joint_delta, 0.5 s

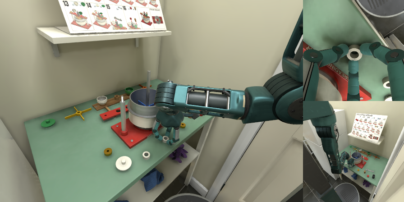R joints -39 -14 98 -41 -91 -77, 288 70 817, 5 -1 -100, -48 88 -3, 22, tips 0 -18 153, 18 11 153, -16 9 153. Torso joints 811. Base. Camera 1 360 1237, 68 -50 -53, -55 -83 6

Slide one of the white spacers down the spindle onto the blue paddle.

R495494545494468472483t500514493i482489490m518489489 B500500500
